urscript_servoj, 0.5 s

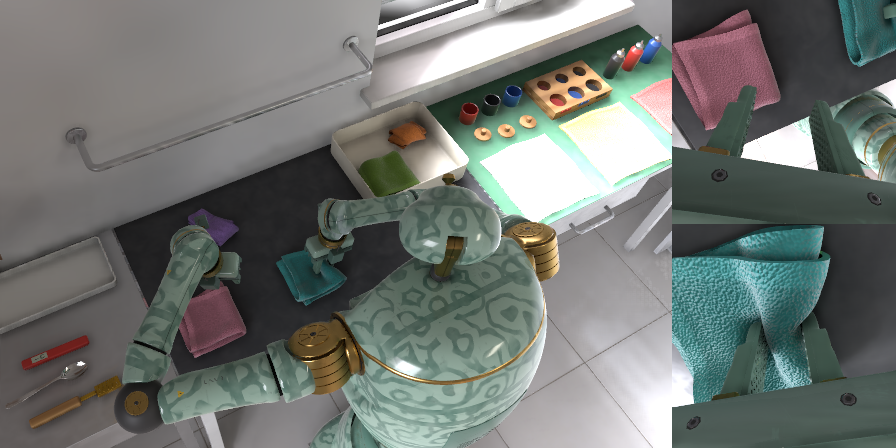R joints 64 10 -76 98 95 -115 120, 410 36 20, 0 12 -99, -2 -99 -12, 28. L joints 68 81 -47 130 130 -103 48, 390 302 207, 14 -27 -95, -54 -83 15, 45. Torso joints 285. Base. Camera -288 493 1451, 46 -32 -83, -49 -87 6
servoj([1.1236, 0.1716, -1.3219, 1.7134, 1.6649, -2.0089, 2.0924]) # right
rq_move(189) # right
servoj([1.1848, 1.4063, -0.8171, 2.2669, 2.2771, -1.8003, 0.8449]) # left
rq_move(151) # left
set_torso([0.285])
set_base([0.000, 0.000, 0.0000])

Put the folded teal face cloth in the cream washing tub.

servoj([1.1234, 0.1489, -1.3306, 1.6917, 1.6532, -2.0059, 2.0949]) # right
rq_move(218) # right
servoj([1.1855, 1.4057, -0.8169, 2.2655, 2.2780, -1.8014, 0.8448]) # left
set_base([0.000, 0.000, 0.0001])
